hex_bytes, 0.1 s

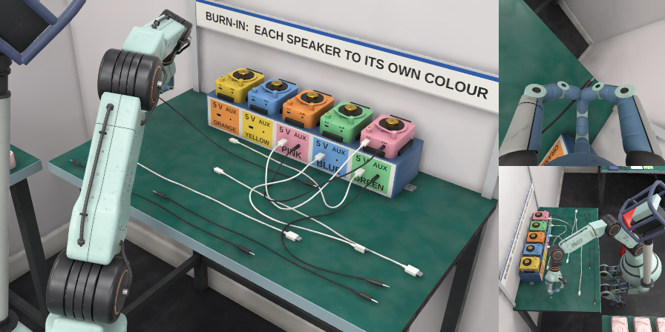R -265 724 1475, -35 84 42, 40 -27 88, 1, tips 0 -10 132, 6 3 130, -8 5 132. Base. Camera 828, 0 54 84, 100 -1 0

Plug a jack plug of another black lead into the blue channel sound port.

8DF7A174F78284186EFFF800800800800800800800800800800800800
